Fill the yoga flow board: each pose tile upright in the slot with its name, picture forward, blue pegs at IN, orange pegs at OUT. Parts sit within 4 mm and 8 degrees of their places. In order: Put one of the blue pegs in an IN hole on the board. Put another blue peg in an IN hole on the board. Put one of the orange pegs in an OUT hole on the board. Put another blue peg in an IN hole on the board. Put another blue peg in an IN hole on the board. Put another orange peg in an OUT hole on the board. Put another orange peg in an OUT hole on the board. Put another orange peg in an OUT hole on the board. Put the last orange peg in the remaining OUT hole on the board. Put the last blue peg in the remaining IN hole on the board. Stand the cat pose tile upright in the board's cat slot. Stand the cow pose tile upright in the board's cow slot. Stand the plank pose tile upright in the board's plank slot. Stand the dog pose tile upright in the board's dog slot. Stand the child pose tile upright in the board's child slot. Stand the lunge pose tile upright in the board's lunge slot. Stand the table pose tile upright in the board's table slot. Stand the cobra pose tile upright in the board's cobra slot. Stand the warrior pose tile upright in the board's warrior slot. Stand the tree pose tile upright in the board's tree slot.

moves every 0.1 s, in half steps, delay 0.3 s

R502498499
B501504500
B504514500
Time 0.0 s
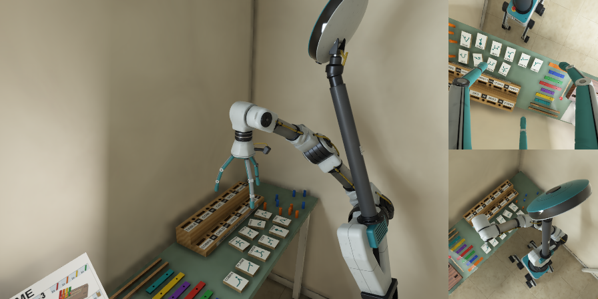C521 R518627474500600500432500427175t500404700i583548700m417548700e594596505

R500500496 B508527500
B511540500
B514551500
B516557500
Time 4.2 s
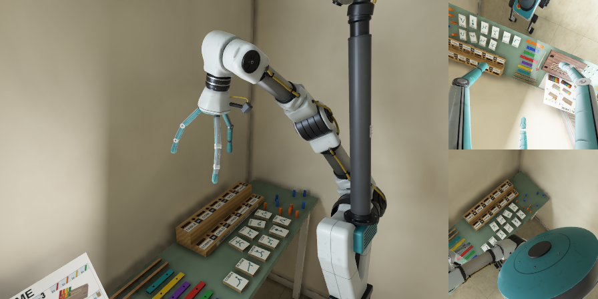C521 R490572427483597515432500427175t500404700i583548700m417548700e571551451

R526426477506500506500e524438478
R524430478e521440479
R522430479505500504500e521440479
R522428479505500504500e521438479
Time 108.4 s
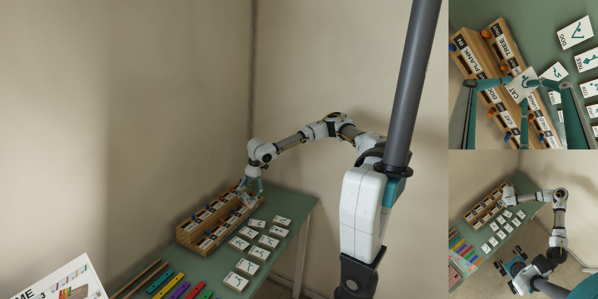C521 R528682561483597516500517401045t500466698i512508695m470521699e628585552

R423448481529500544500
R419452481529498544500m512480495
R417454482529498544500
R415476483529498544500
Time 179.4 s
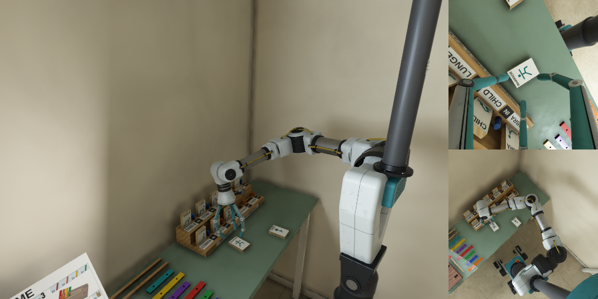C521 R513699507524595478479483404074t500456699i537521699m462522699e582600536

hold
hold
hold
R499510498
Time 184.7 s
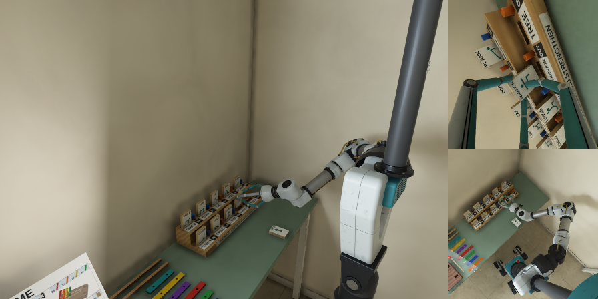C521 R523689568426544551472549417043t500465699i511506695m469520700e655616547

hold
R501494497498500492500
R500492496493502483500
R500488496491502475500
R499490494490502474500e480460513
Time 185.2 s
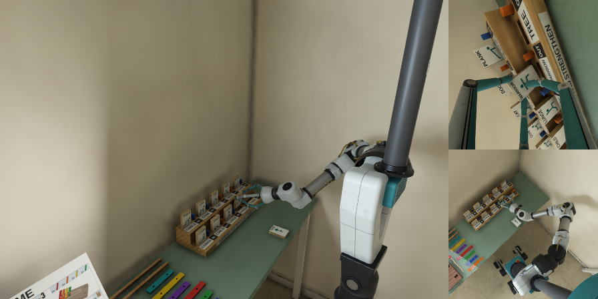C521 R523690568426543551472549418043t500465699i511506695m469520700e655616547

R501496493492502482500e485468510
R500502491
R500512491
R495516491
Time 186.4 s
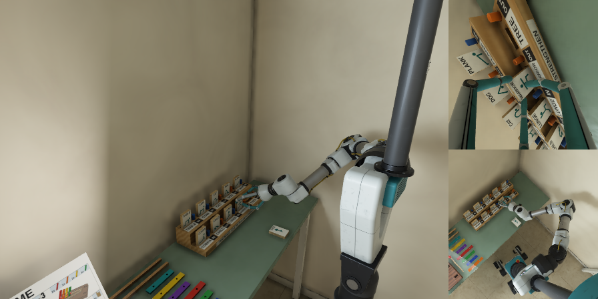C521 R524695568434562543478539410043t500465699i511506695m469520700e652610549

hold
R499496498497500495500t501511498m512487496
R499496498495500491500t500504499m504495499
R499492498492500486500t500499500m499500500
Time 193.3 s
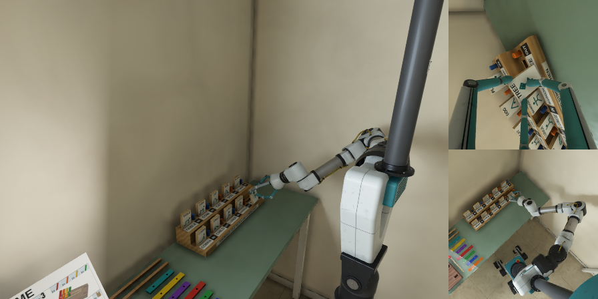C521 R541688585435559548480548414045t500466699i513507695m470521699e669605545

hold
R497498499
R498496496
hold
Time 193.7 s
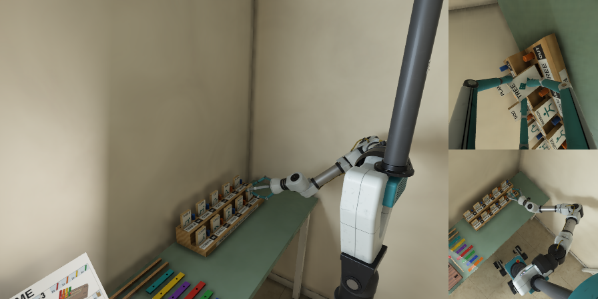C521 R539691591427543553473553420045t500466699i513507695m468520699e668612544

hold
hold
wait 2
R498494496
hold
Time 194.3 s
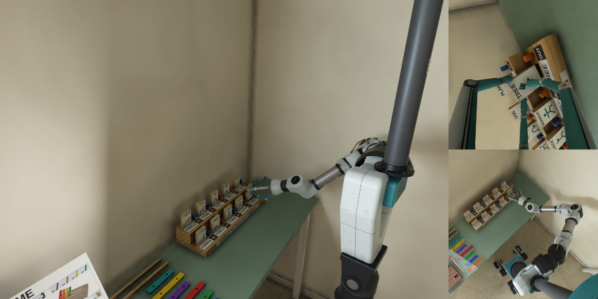C521 R538690591426542553473553420045t500466699i513507695m468520699e668612544

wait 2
R500500496504498498500
R499506494506496499500
R498512492
R495516491
R495516491498500501500
R500516496494500501500
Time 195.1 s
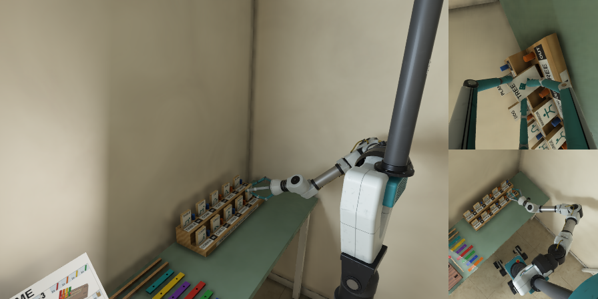C521 R538691590426542553474555421045t500466699i513507695m468520699e667613544

R504512503485500502500
R508510507477500499500
R506504506478500498500
hold
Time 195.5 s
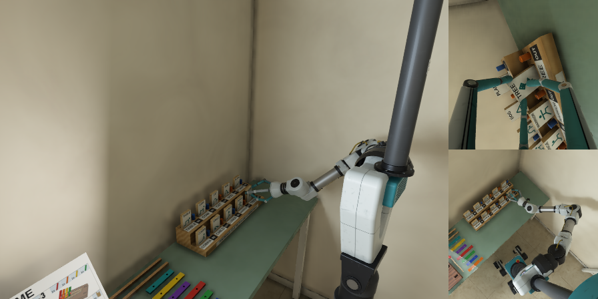C521 R538694590426542552474554420045t500465699i513507695m469520699e666615544

hold
hold
hold
R498492496494500489500t500507499m507490498
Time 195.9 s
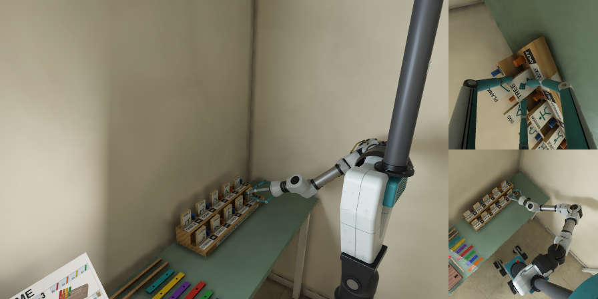C521 R539696591426548547475545415045t500466699i513507695m468520699e667613544

R498488496488502479500t500499500m501500500
R496484497482502471500i501501500m499500500
R498484496480500468500t500498500i502501500m499500500
R499486498479500466500t500498500i503502500m498500500
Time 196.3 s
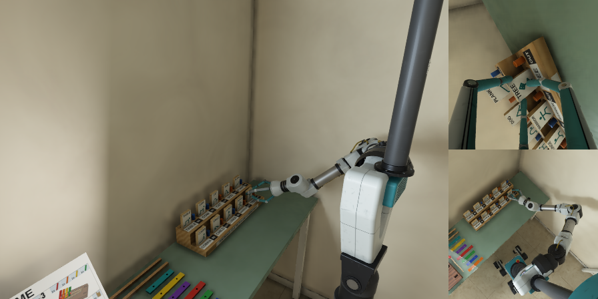C521 R539696591427550546476544414046t500465699i513507695m468521699e666611545

R504484498479500466500t500501500i501500500m500499500e455420522
R508474493485502472500t500495500i507504501m495502500e471438514
R513458486488502479500t500489500i519511503m490504500e497454504
R521432477487504480500t500483500i527516503m486507500e519458497
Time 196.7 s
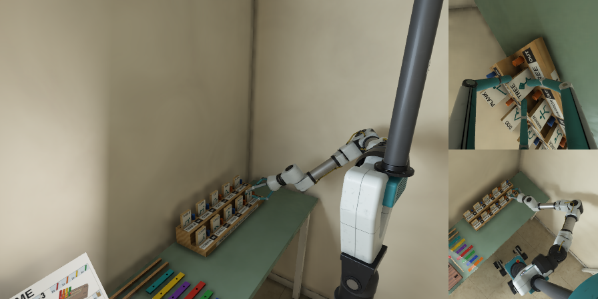C521 R539695591437567540483538409051t500462699i515509695m466522700e660598549

R527410467485504476500t500485500i525514502m486507500e528462493
R530392451481504474500t500492500i515509501m492504500e534462491
R534388438479502470500t500498501m498500500e526460493
R532394434479502470500m502498500
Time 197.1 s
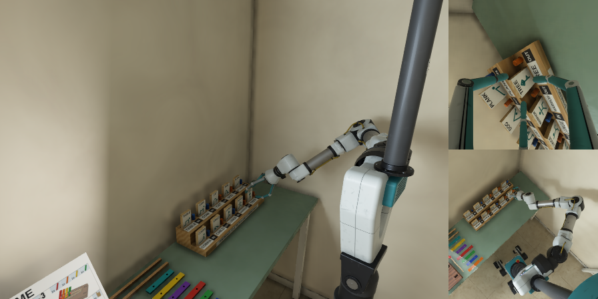C521 R542688589447577535486533407086t500448699i537522699m454527700e661590549

R527408437479502470500t500501500i501501500
R520432450485502476500
R512454464489502483500m501500500
R509476479
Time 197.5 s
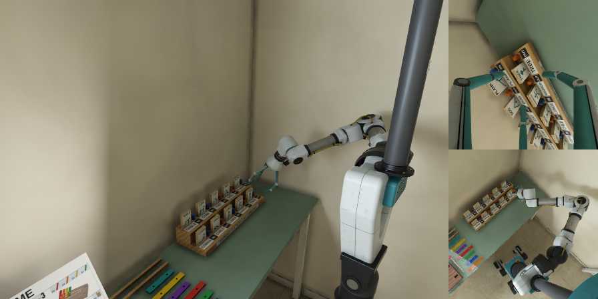C521 R548672579460588527489524404100t500444700i547528699m450528700e664584548

R503488489
hold
hold
hold
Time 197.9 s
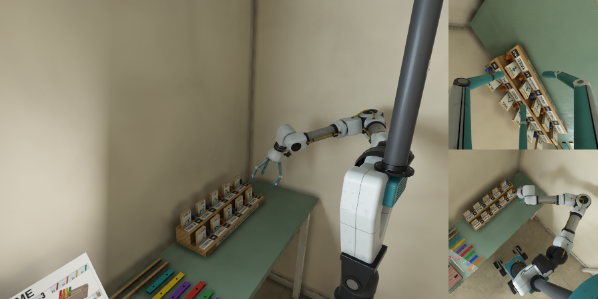C521 R551665574468592521490519402099t500444699i548528699m451528700e663581548

hold
hold
hold
R499498498
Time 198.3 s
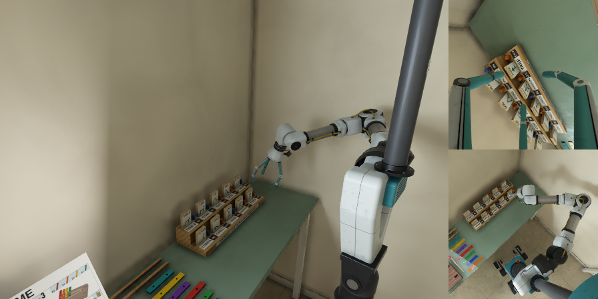C521 R551665573469593521490519402099t500444699i548528699m451528700e663580548

hold
hold
R501498497
hold
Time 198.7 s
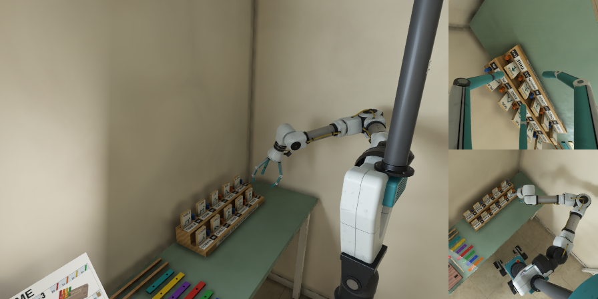C521 R551665574469593521490519402099t500444699i548528699m451528700e663580548

hold
hold
hold
hold
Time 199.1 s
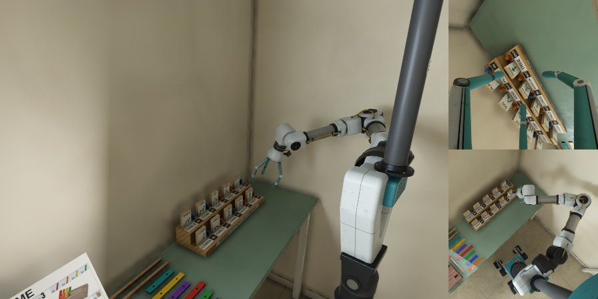C521 R551665574469593521490519402099t500444699i548528699m451528700e663581548

hold
hold
hold
hold
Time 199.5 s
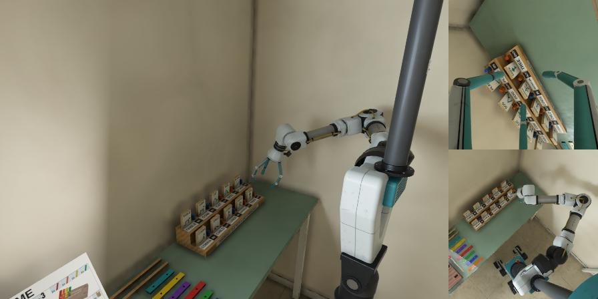C521 R551665574469593521490519402099t500444699i548528699m451528700e663581548

done
